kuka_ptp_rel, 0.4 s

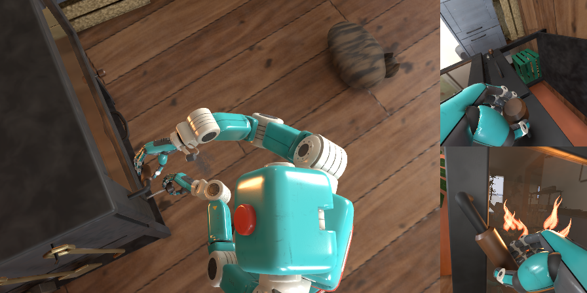R joints 49 23 -17 120 54 -60 45, 435 -16 709, 11 84 -53, 94 9 34, 20, tips 10 15 83, 14 45 83, 3 45 84, -8 44 80, -18 45 72. L joints 45 -2 -74 67 -44 -66 28, 423 -29 442, 61 58 -54, -71 70 -6, 20, tips 9 -18 81, 16 -48 83, -2 -49 84, -9 -42 81, -18 -40 72. Torso joints 32. Camera 226 86 1515, 9 -25 -96, -94 -33 0

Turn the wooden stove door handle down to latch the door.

R: PTP_REL {A1 -6.60, A2 -4.65, A3 1.15, A4 1.46, A5 0.51, A6 0.83, A7 9.50}
R: GRIP(5.5)
R: SET_thumb({thumb_x -0.1, thumb_y 1.2, thumb_z 0.0})
R: SET_index({index_x 0.4, index_y -2.0, index_z -0.6})
R: SET_middle({middle_x -0.1, middle_y -2.1, middle_z -0.7})
L: GRIP(5.1)
